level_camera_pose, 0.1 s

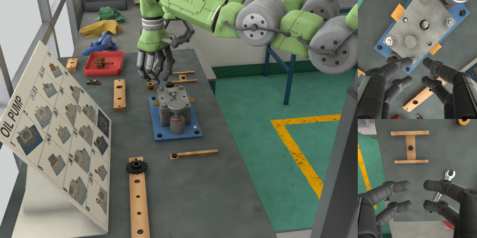R -18 496 1274, 0 100 0, -99 0 -13, 18, tips 18 -17 131, 18 17 130, -18 17 130, -18 -17 130. L -73 490 993, 1 100 -1, -66 0 -75, 16, tips 18 16 146, 18 -16 147, -18 -16 146, -18 16 147. Base. Camera 606, -1 54 84, 100 2 0
R495624569500600500401500487018t500500500i500500500m500500500r500500500 L482623498501600499434500425016t500500500i500500500m500500500r500500500 B500500500

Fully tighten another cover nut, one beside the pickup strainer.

R495624568500600500401500487018i500499500 L482622489506600497455500411017r500501500
